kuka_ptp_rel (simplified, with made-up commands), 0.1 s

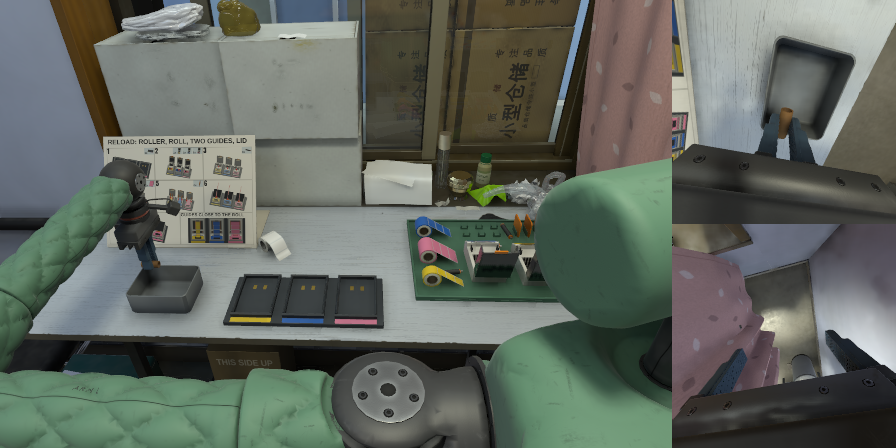R joints -30 128 29 93 122 -82 20, 755 -518 278, 0 0 -100, 0 -100 0, 110. L joints 89 94 -84 100 91 -95 -84, 569 770 93, 0 0 -100, -100 1 0, 15. Torso joints 457. Base. Camera -219 263 726, 83 8 -56, 6 -100 -4

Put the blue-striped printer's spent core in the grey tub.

L: PTP_REL {A1 -0.14, A2 -0.01, A3 -0.09, A4 -0.09, A5 -0.03, A6 0.23, A7 -0.08}
L: GRIP(10.2)
